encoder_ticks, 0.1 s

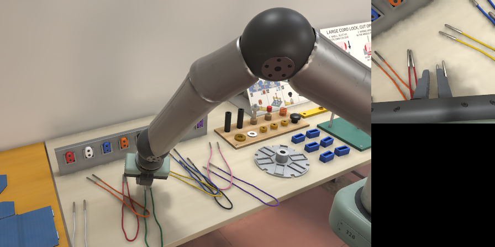R joints 15 53 -32 101 -11 14 92, 448 -444 30, -2 -53 -85, -92 35 -19, 13. Torso joints 528. Camera 663 232 606, -40 -77 -49, -89 46 0
2216,2649,1686,3197,1923,2210,3099,13,528

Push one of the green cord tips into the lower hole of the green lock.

2216,2663,1687,3195,1927,2199,3103,13,528
